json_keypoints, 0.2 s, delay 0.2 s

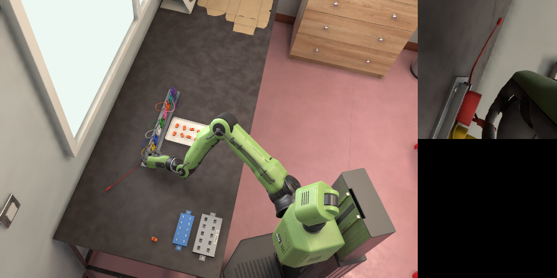R 533 -576 58, 18 -94 -30, 98 19 0, 0, tips 17 39 106, 18 56 109, 6 45 62, -10 43 56. Base. Camera 614 374 1669, -19 -50 -84, -97 24 7
{"arm": {"points": [511.4, -463.7, 93.9, 522.9, -578.0, 58.0, 542.6, -574.3, 58.1], "thumb": [16.5, 38.7, 106.2], "index": [18.4, 55.9, 108.6], "middle": [6.4, 45.4, 62.2], "ring": [-10.0, 43.5, 55.8]}, "base": [0.0, 0.0, 0.000]}

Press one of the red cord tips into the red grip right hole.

{"arm": {"points": [510.3, -463.9, 90.8, 522.0, -578.2, 54.8, 541.7, -574.4, 54.8], "thumb": [22.6, 67.0, 84.1], "index": [25.5, 29.8, 85.6], "middle": [6.4, 45.4, 63.2], "ring": [-9.9, 43.5, 55.8]}}
